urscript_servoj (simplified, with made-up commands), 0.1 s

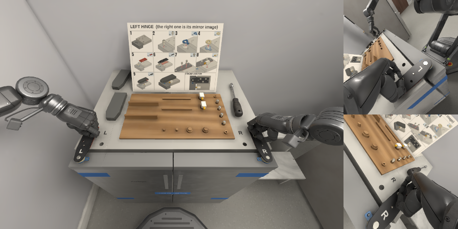R joints 100 88 -106 125 72 -42 18, 415 -321 6, 2 2 -100, 90 43 3, 0, tips 17 36 106, 20 56 108, 7 45 62, -10 42 56, -22 41 51. L joints 101 70 -107 95 132 -71 -87, 414 307 6, -1 -5 -100, 18 98 -5, 0, tips 18 -35 106, 19 -56 108, 7 -45 63, -10 -43 56, -22 -41 51. Torso joints 222. Base. Head 0 43. Camera 130 1 465, 65 0 -76, 0 -100 0
right: servoj([1.7402, 1.5302, -1.8433, 2.1779, 1.2602, -0.7368, 0.3111])
right: rq_move(255)
right: set_thumb([0.017, 0.036, 0.106])
right: set_index([0.020, 0.056, 0.108])
right: set_middle([0.007, 0.045, 0.062])
right: set_ring([-0.010, 0.042, 0.056])
right: set_little([-0.022, 0.041, 0.051])
left: servoj([1.7699, 1.2186, -1.8728, 1.6650, 2.2951, -1.2356, -1.5221])
left: rq_move(255)
left: set_thumb([0.018, -0.035, 0.106])
left: set_index([0.019, -0.056, 0.108])
left: set_middle([0.007, -0.045, 0.063])
left: set_ring([-0.010, -0.043, 0.056])
left: set_little([-0.022, -0.041, 0.051])
set_torso([0.222])
set_base([0.000, 0.000, 0.0000])
set_head([0.0014, 0.7514])

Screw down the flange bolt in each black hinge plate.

right: servoj([1.7074, 1.5101, -1.8419, 2.2958, 0.8747, -0.8964, 0.9216])
right: set_thumb([0.019, 0.043, 0.102])
right: set_index([0.021, 0.045, 0.102])
right: set_ring([-0.011, 0.042, 0.056])
right: set_little([-0.021, 0.041, 0.051])
left: servoj([1.7679, 1.1032, -1.8861, 1.5636, 2.3111, -1.4255, -1.7691])
left: set_thumb([0.018, -0.044, 0.103])
left: set_index([0.020, -0.047, 0.102])
left: set_little([-0.021, -0.041, 0.051])
set_base([0.000, 0.000, 0.0001])
